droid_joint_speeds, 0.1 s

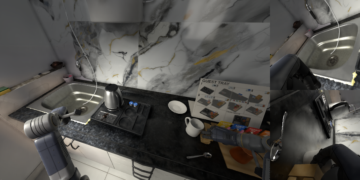R joints 93 35 -51 90 77 -94 -106, 411 -429 912, 50 -8 -86, 31 95 9, 40, tips 15 18 125, 24 74 126, 6 73 125, -10 40 66, -21 39 60. L joints 17 19 13 124 -5 -91 -2, 442 394 1006, 21 13 -97, -83 -50 -25, 0, tips 21 -44 80, 17 -48 125, 6 -44 74, -10 -40 66, -22 -39 60. Torso joints 597. Base. Camera 119 2 1473, 80 2 -61, 3 -100 0

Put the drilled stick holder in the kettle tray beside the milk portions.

[0.00, 0.00, 0.00, 0.00, 0.00, 0.00, 0.00, 0.75, 0.010, 0.118, -0.029, -0.004, -0.065, -0.014, 0.000, -0.024, -0.018, 0.001, -0.003, -0.019, 0.000, 0.000, 0.000, 0.00, 0.00, 0.00, 0.00, 0.00, 0.00, 0.00, 1.00, 0.000, 0.000, 0.000, 0.000, 0.000, 0.000, 0.000, 0.000, 0.000, 0.000, 0.000, 0.000, 0.000, 0.000, 0.000, 0.000, 0.000, 0.000, 0.00]
